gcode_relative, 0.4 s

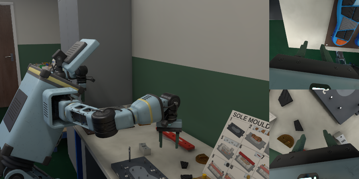R 423 -623 80, 0 0 -100, -75 66 0, 61. L 362 250 124, 0 -1 -100, -28 -96 0, 44. Base. Camera -315 -1472 584, 53 82 -21, 84 -55 -1

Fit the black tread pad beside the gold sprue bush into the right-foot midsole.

T1 G91 G1 X-17.0 Y-103.0 Z-5.9 A-0.1 B0.1 C-0.9 S60.5
